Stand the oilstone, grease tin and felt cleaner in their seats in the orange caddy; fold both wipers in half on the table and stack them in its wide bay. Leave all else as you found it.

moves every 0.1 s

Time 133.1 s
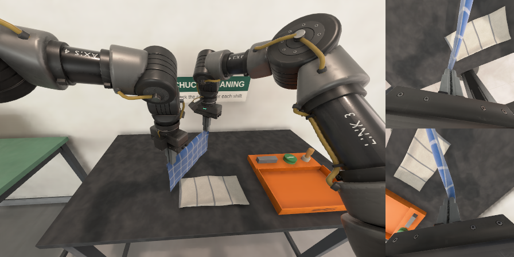C533 R515582370500600499418500557002e552503317 L482582322500600499582500443002e428500290

R499499500
hold
R500500500
L500500500500499500500
hold
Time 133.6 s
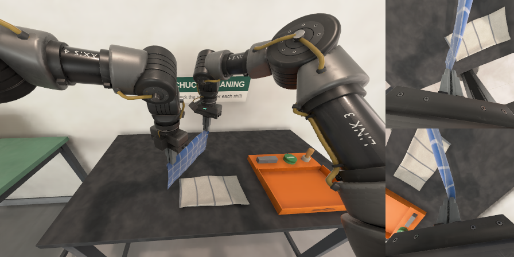C533 R515582370500600500418500557002e552503317 L482582322500600500582500443002e428500290

R501500500
hold
hold
R500501499
hold
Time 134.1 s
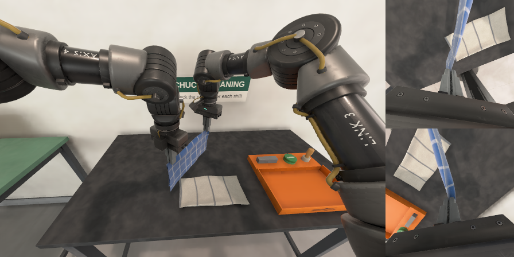C533 R515582370500600500418500557002e552503317 L482582322500600500583500444002e428500290

R500500500
B500500499
B503500494
B507500484
B512500473
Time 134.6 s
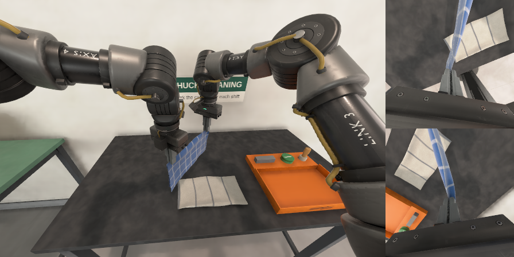C532 R515582371500600500418500557002e552503318 L482582322500600500583500444002e428500290

R502501502 L502501502 B517499462
B522499452
R502501501 B526499444
L501500500 B529498437
R501500499 L501500500500501500500 B533498428
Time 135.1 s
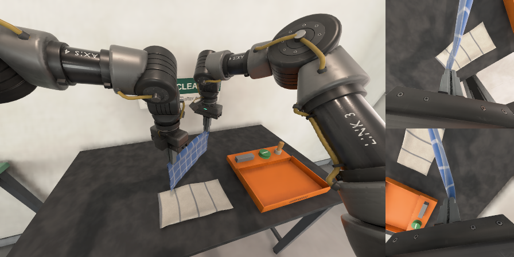C533 R516582370500600500418500557002e551503318 L482582322500600500583500444002e427500287

R502500500 B535498423
L502500501 B536497421
B538497415
B539497416
B538497418
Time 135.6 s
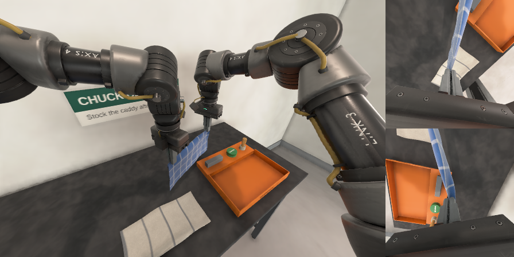C533 R516582370500600500418500557002e550503317 L482582322500600500582500443002e427500286

B538497418
B535497423
B534497427
B531498433
B527498443
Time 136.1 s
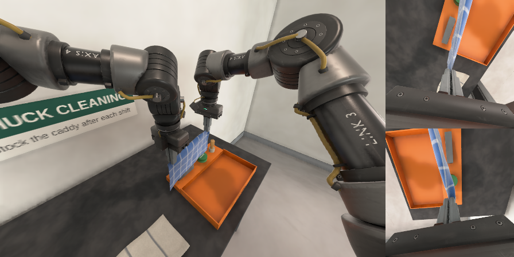C533 R516582370500600499418500557002e551503317 L482582322500600499582500443002e427500287

R499499499 B522498450
B518499459
L499499498 B514499470
R499499499 B510499480
R498499499 B504499490
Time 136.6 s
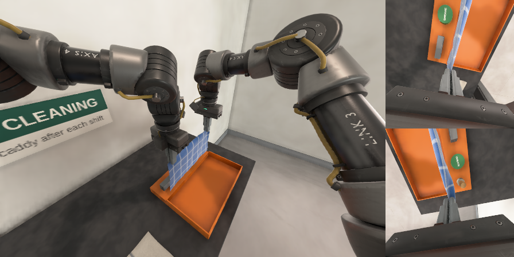C533 R516582370500600499418500557002e552503317 L482582322500600500582500443002e428500289

R497499499 L498500499
hold
hold
hold
L501500501
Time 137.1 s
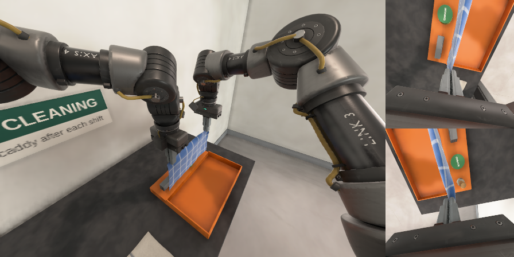C533 R515582370500600500418500557002e552503317 L482582322500600500582500443002e428500290

hold
hold
hold
hold
hold
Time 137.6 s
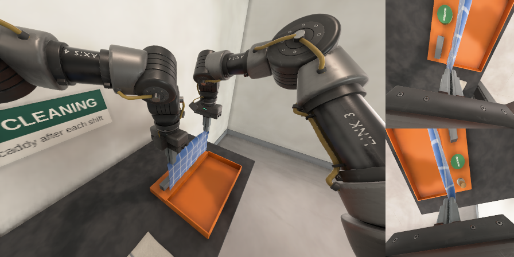C533 R515582370500600500418500557002e552503318 L482582322500600500582500443002e429500290

hold
R501518499e507513509 L500518500
R502536498501501500500e514523516 L501537499500501500500
R508551496 L507552496
R515554492 L514553492
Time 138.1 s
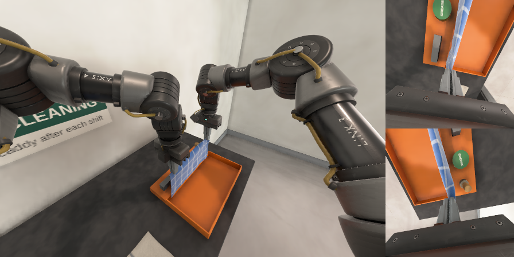C533 R517596369500600500418500557002e558510322 L483597321500600499582500442002e429507295

R524551484e539528515 L524550484
R531545477e546528512 L532545477
R536540474e547523506 L536542473
R538539473 L538540473
R536537475 L535537475
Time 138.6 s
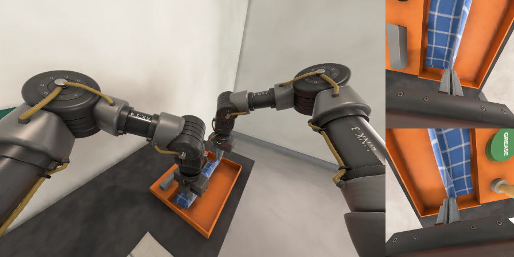C533 R533619358500600501418499557002e579523327 L499619310500600500582500442002e442523303

R532534477 L532533478e534521503
R527529480e531523499 L527528480e529523503
R522522484499500500522e526522499 L522522484501500499522e521527504
R514513491e516515499 L513513490e510522504
R505505497 L504506497e505510501
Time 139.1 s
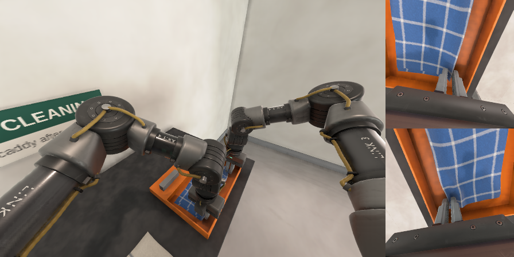C533 R544630350499600500418499557015e593532326 L510631302500600500582500443020e454535305

L499501500500500500500e501502500
hold
hold
hold
hold
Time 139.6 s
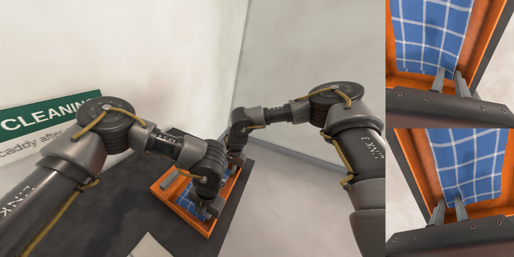C533 R544630350500600500418500557024e593533326 L510631302500600500582500442024e455536305

hold
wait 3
R499500500
hold
R499499499
hold
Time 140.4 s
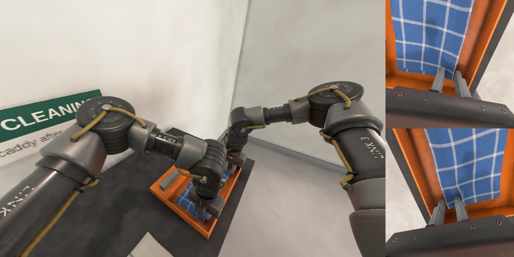C533 R544630350500600500418500557024e593532326 L510630302500600500582500442024e455536305

hold
hold
R496486499500504500500 L497485499500503500500
R490474496500508500500 L490473498500506500500
R476470489501510500500 L475471496500507500500
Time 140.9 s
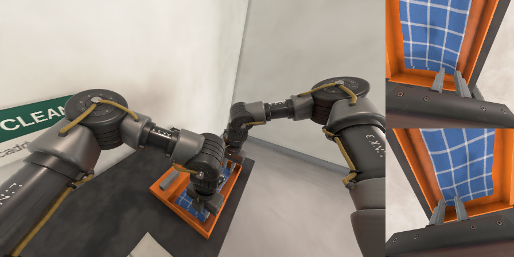C533 R541624349499600500422500563024e592530325 L507624301500600500579500438024e452532304

R464479480500510499506 L460481493500508500500
R455487478500509499500 L450490492500507500500
R453494478500508499500e463493507 L447496492500507500506e451492500
R454498477500507500500e461495506 L448499492499506500500e452494498
R454499476500507501500e460497505 L448500491499507501500e451496496
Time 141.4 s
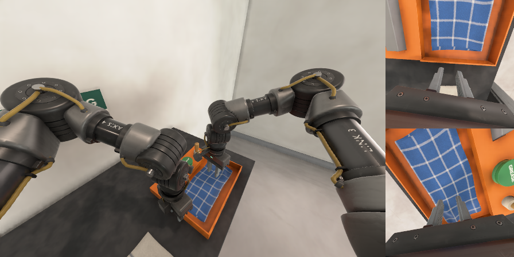C533 R520619338500600501432500574030e577525328 L483620298501600500571500429030e430526304

R456499476500507501500 L448500491500507500500e449498493
R458500478499507500500 L448500492500506500500e450499490
R462500481499506500500 L450500492499505500500e452498487
R468500484500505500500 L453502492499505501500
R482500491500503500500 L461505493500506501500
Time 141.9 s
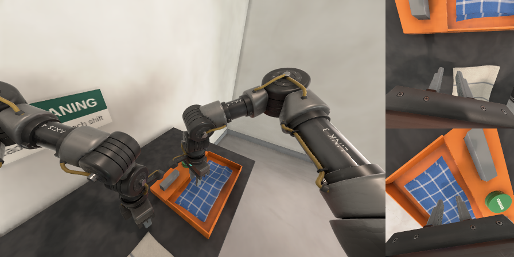C533 R501619328500600500441500580030e558525329 L459621294501600500563500422030e405526299

L470508495500506501500
L483507497
R501500500 L494503499
L500500500500501500500
hold
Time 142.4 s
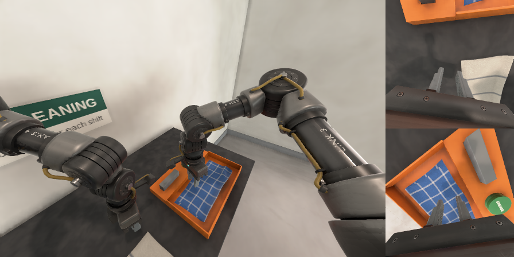C533 R500619328500600500441500581030e556525329 L452623292500600500559500419030e397528296

L500499500500500500500
B497500502
B488500509
L500500499 B475500518
B461499523
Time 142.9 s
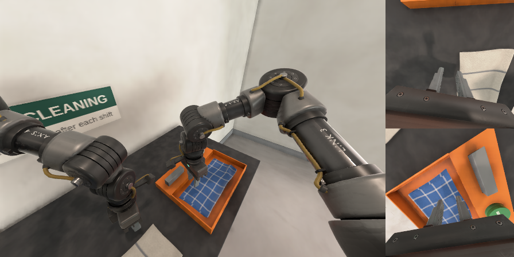C533 R500619327500600499441501581030e557525329 L452623292500600499559499419030e398528298

B450500525
B441500532
L501499499 B437500538
B436499542
R498500501 B436499543
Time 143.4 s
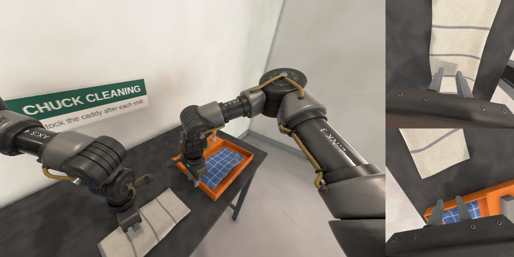C533 R500619328500600500441500581030e558525331 L452623293500600500559500419030e398528301

B442500540
B450500535
R502501502 B460501530
B473501520
R501502503 B487502510
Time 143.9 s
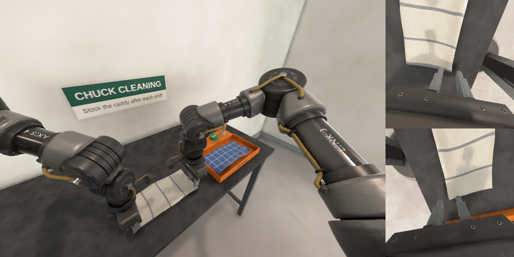C532 R500618328500600500441500581030e556525331 L452622293500600500559500419030e397528298

L501501503
hold
hold
hold
hold
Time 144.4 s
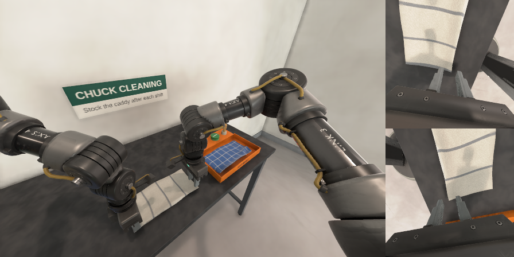C533 R500619328500600500441500581030e556525329 L452623293500600500559500419030e397528297

R500499499
hold
hold
hold
hold
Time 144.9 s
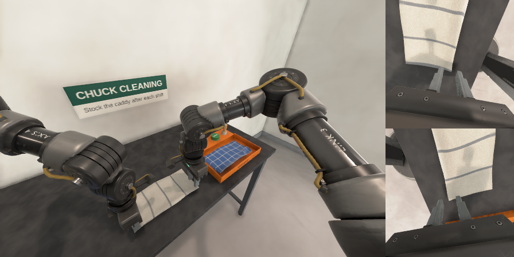C533 R500619328500600500441500581030e556525329 L452623293500600500559500419030e397528296

R501512500 L501507501 B500500500
R501524501 L503515503
R501530501 L503519504
R501525501 L502518503
R501520499 L502515501
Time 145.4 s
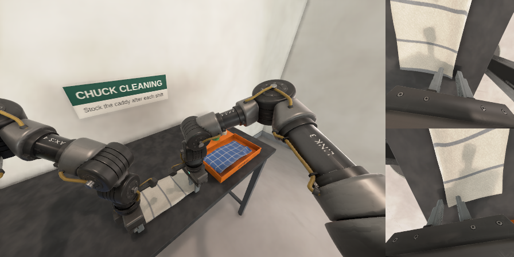C533 R501630328500600500441500581030e555533331 L453630294500600500559500419030e398534299

R500514499501500500470 L501513499501500500470
R500508499 L500508499
R500504500 L500504500500500500500
hold
R500500500 L500500500
